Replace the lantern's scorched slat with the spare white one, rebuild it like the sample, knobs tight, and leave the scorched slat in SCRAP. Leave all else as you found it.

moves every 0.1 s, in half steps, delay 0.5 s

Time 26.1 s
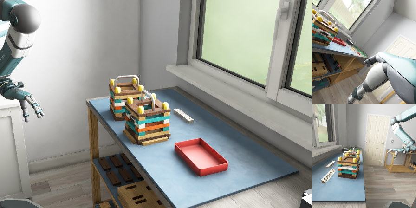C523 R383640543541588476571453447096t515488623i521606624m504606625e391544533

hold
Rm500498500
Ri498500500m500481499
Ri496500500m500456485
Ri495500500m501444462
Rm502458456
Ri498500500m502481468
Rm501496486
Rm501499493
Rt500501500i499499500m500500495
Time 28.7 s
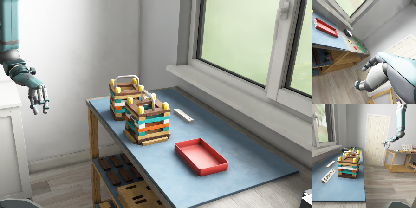C523 R404615507516594470580470447022t515520624i515572625m506544574e380489527

R474404469501500515500
R468402474501500515500
R461402483501500515500
R456404490501500513500
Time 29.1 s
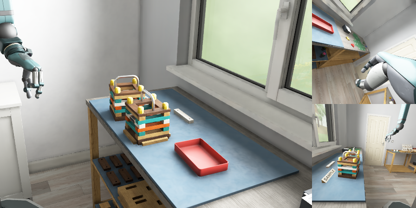C523 R404595495505595469582478448011t516528623i516564624m506543574e366466534

R452408496501498513500
R453412501503498514500
R459426504502500512500
R470446503502500508500
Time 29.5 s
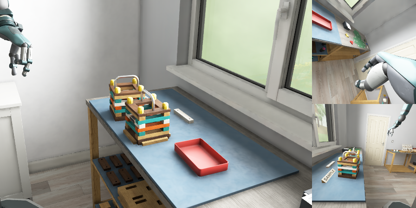C523 R398574489495595470584488448019t515523625i515570626m506543575e349450547

R482468501
R492486498
R496498497501500502500
hold
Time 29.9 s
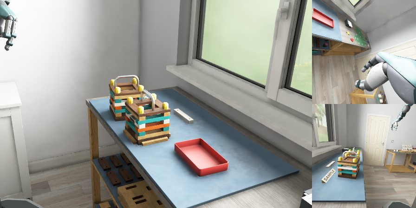C523 R388554489486595471586497449019t515523625i515570626m506543575e334441564

R499500498
hold
hold
R500502500
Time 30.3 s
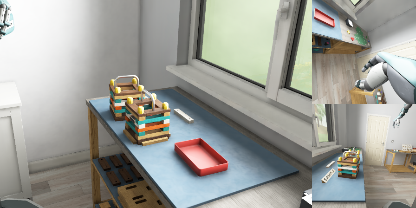C523 R384548490483594471586500449019t515523625i515570626m506543575e328440571

R500508500e500508500
R500518500e500520500
R500528500e498530501
R500534500e498536501
R500542500e500540500
R500548500e503542496
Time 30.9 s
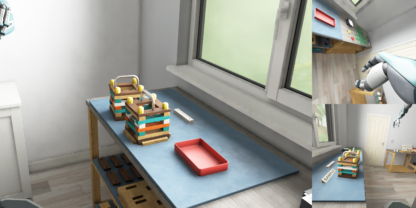C523 R384548489483594471586500449019t515523625i515570626m506543575e328440571

R500552500e505542493
R500548500e503542496
R500542500e500542500
R500538500e498542501
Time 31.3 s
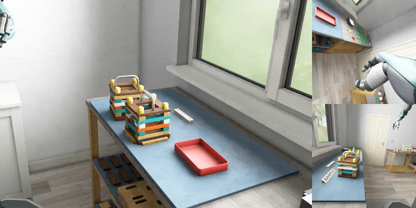C523 R384555490483594471586500449019t515523625i515570626m506543575e328445571

R500540500e500542500
R500542500e500542500
R500540500e500542500
R500542500e500540500
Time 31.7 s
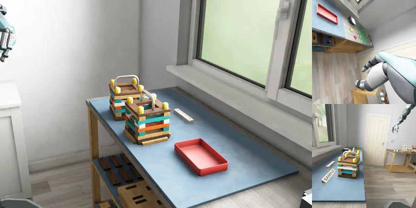C523 R384566489483594472586500449019t515523625i515570626m506543575e329455570

R500540500e500540500
R500540500e498540501
R500540500e500542500
R500540500e500542500
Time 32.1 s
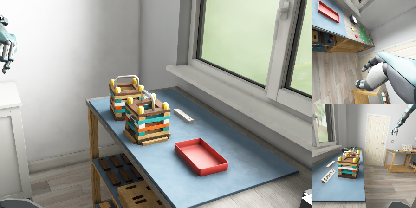C523 R384575489483594471586500449019t515523625i515570626m506543575e329464570

R500542500e500542500
R500540500e498542501
R500540500e498542501
R500540500e500542500
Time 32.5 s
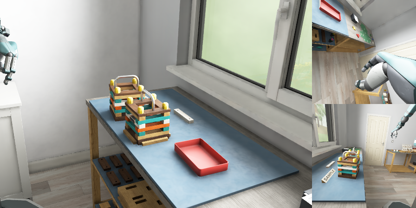C523 R384584489483594471586500449019t515523625i515570626m506543575e329473570

R500542500e500542500
R500544500e500542500
R500544500e500542500
R500542500e500542500
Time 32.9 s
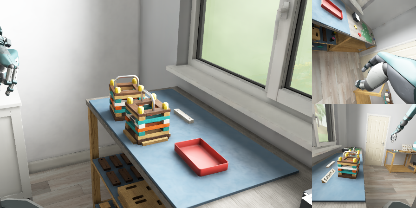C523 R384593489483594471586500449019t515523625i515570626m506543575e329482570

R500540500e500542500
R500540500e500542500
R500540500e498542501
R500536500e497542504
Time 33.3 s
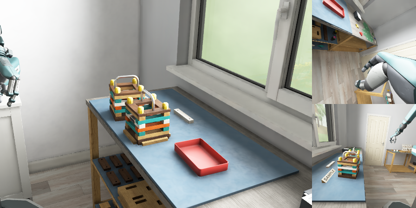C523 R384602490483594471586500449019t515523625i515570626m506543575e329491570

R500528500e493540508
R500518500e497526506
R500508500e498512501
hold
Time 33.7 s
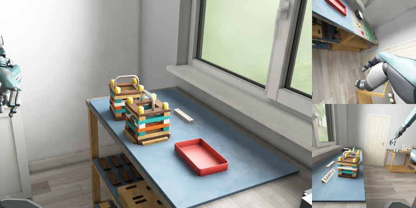C523 R384611490483594471586500449019t515523625i515570626m506543575e329500570

hold
R500502500
B501500498
B504500492
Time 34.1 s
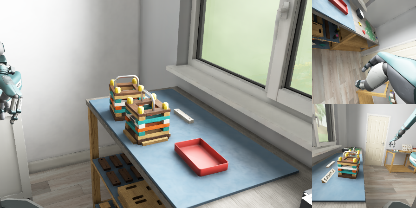C523 R384616490483594471586500449019t515523625i515570626m506543575e328508571

B509500484
B514500476
B518500469
R499502498 B522499461
B527499454
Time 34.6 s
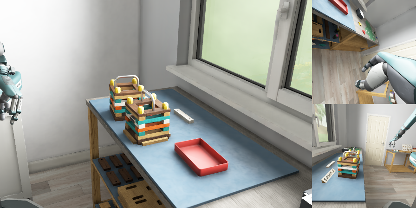C523 R384616489483594471586500448019t515523625i515570626m506543575e328508571

B531499448
R502500499 B534498442
B536498436
B539497433
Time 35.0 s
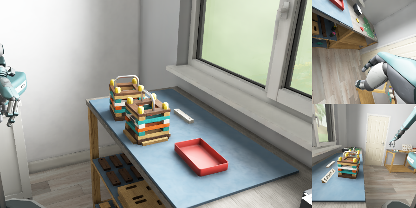C523 R383616484481594473582500443019t515523625i515570626m506543575e333508569

B542497429
B544497425
R499502498 B546497422
B547496419
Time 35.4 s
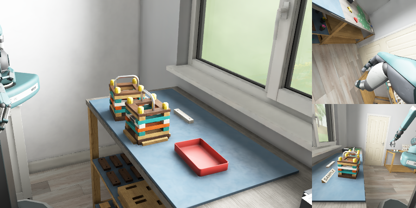C523 R380616472477594476572500431019t515523625i515570626m506543575e344508564

R499500498500500500500 B548496417
B549496417
R498500501 B549496418
B548496418
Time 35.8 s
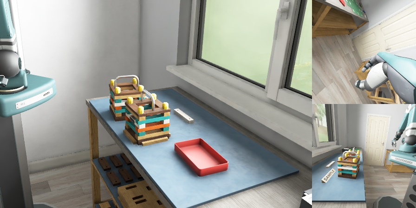C523 R374616457472594481556500417019t515523625i515570626m506543575e357508554

B547496420
B546496422
B544496425
B542497429
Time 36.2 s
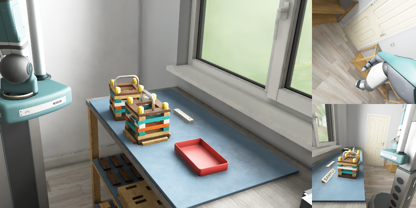C523 R361616441468594489533500406019t515523625i515570626m506543575e370508539

B540497434
B537497437
R499500498 B534497442
B530498450
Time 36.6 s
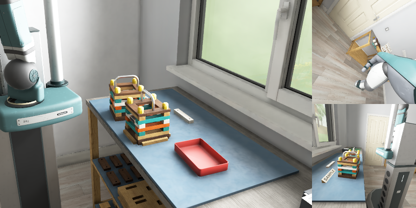C523 R346616429467594497509500400019t515523625i515570626m506543575e379508522

R500500500 B526498457
R501500502 B522498463
B518498469
B514499477
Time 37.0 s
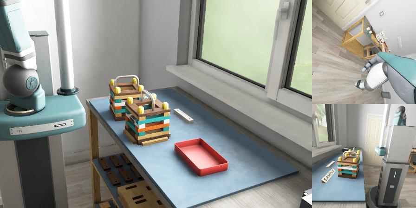C523 R331616422467594504488500401019t515523625i515570626m506543575e383508506

B510499484
R502500499 B505499491
B501499497
B499499501
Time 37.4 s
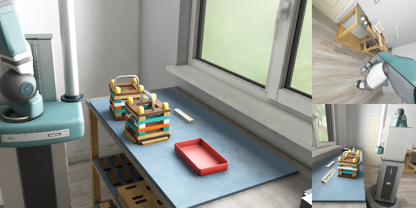C523 R320617419468594509474500403019t515523625i515570626m506543575e383508495

B500499505
R500500500 B500499510
B500499515
B500499519
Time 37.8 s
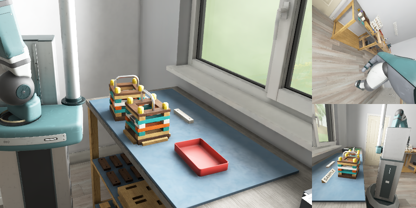C523 R317617417468594510470500405019t515523625i515570626m506543575e383508491

B500499522
B500499527
B500499530
B500499534
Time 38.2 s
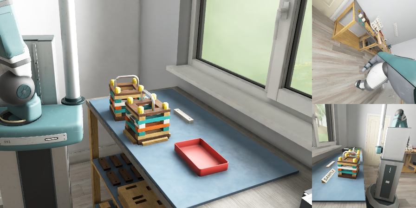C523 R319617416468594510471500404019t515523625i515570626m506543575e384508491

R502500499 B500499538
B501499541
B501499545
B500499549
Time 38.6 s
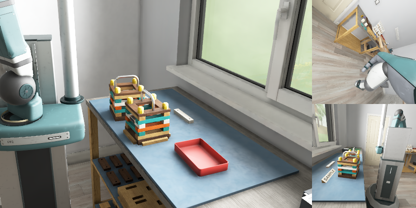C523 R325617412467594507478500403019t515523625i515570626m506543575e385508491

B500499552
B501499553
B501499557
R502500499 B500499561
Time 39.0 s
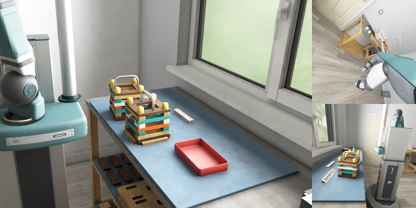C523 R337617406467594504489500401019t515523625i515570626m506543575e388508491

B500499564
B501499565
B501499568
B501499572
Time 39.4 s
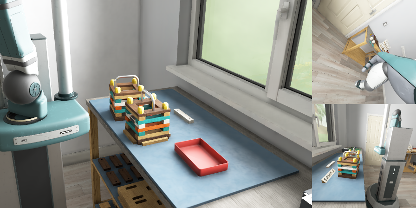C523 R354616400467594499504500400019t515523625i515570626m506543575e391508491

B501499574
B501499575
R502500499500498500500 B501499577
B501498579
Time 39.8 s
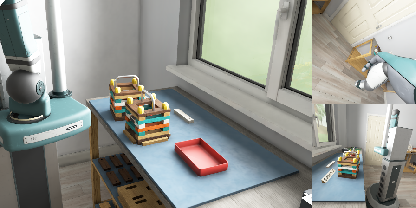C523 R376616396468594492523500403019t515523625i515570626m506543575e395508492

R500500500500500500500 B501498581
R500500500 B501498582
B501498584
B501498585
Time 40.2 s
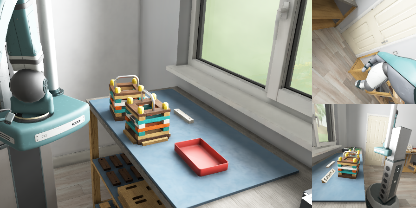C523 R402617396470594485544500410019t515523625i515570626m506543575e399508495

B501498586
B501498587
B501498588
B501498587
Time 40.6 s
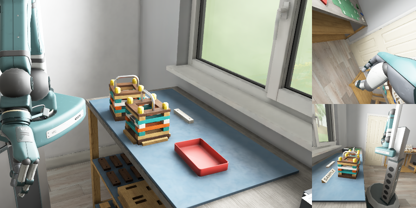C523 R430617403474594479565500424019t515523625i515570626m506543575e403508498

B501498587
B502498587
B502498588
B503498589
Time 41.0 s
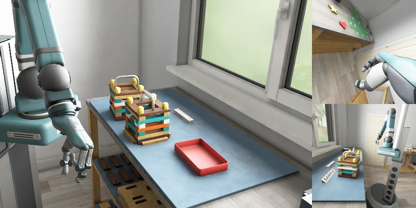C523 R457617418481594473582500443019t515523625i515570626m506543575e406508503

B503497588
B502497588
B502497587
B502497585
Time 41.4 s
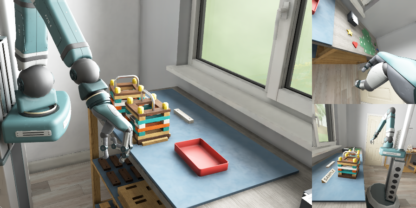C523 R479616440489594469594500467019t515523625i515570626m506543575e408508509

B502497585
R501500502 B501497584
B501497582
B501497580
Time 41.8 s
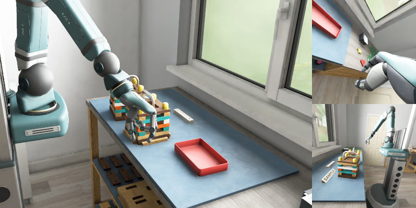C523 R495617467497594467600500493019t515523625i515570626m506543575e408508515

B501497578
B501496577
B501496575
R500500500 B501496572
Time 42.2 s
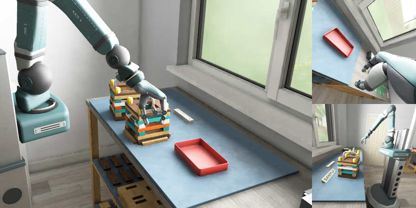C523 R503617496506594467598500518019t515523625i515570626m506543575e407508520

B501496570
B500496567
B500496565
B500496561
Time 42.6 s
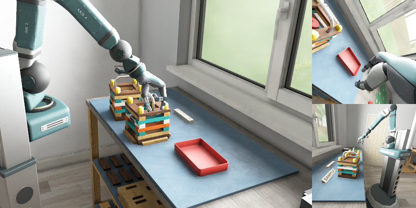C523 R503616525514594469591500541019t515523625i515570626m506543575e404508525

B500496559
B499496557
B499496553
B500496548
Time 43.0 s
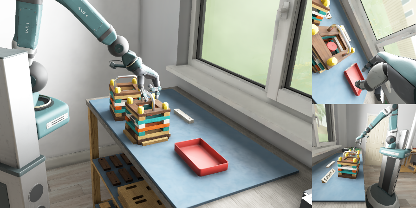C523 R498617549520594473580500559019t515523625i515570626m506543575e402508529

R502500499 B501496544
B501496543
B501496540
B501496536
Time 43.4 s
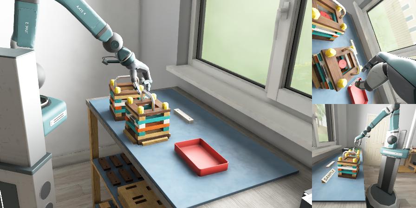C523 R490617569524594477568500573019t515523625i515570626m506543575e398508531

B502496532
B502496529
B502496526
B502496521
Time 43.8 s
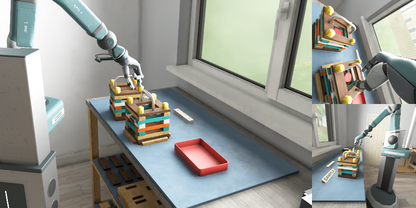C523 R481617582527594481558500582019t515523625i515570626m506543575e396508533

B502496517
R500500500 B502496514
B502496510
B503496505
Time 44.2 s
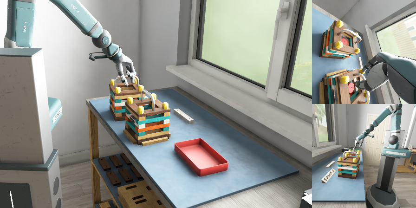C523 R474617591529594483549500587019t515523625i515570626m506543575e394508533

hold
hold
hold
hold
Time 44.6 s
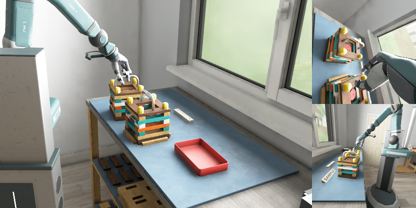C523 R469617596530594485544500590019t515523625i515570626m506543575e392508533

hold
R512516489508520510500 B500500500
R523532476518542520500
R530542468523554526500
